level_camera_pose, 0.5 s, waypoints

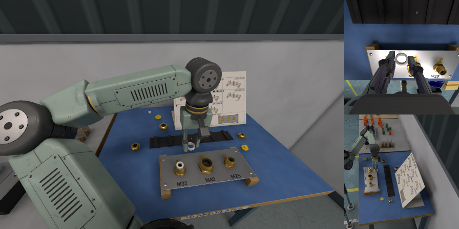R 69 328 278, -1 100 1, 99 0 13, 31. Base. Camera 1323, 0 58 81, 100 0 0
R517582320499600501599500513031 B500500500

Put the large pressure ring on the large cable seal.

R530582307500600500599500513023
